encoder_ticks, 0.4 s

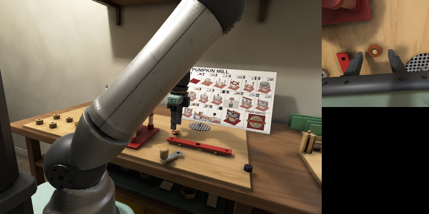R joints -107 -39 -96 115 -42 67 -61, 457 -74 866, 0 0 -100, 100 0 0, 54. Torso joints 357. Base. Camera -199 -274 1117, 89 37 -26, 39 -92 5
833,1609,961,3359,1567,2812,1355,54,357,0,0,2048

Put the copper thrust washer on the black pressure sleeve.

826,1603,948,3366,1556,2800,1360,54,357,0,0,2048
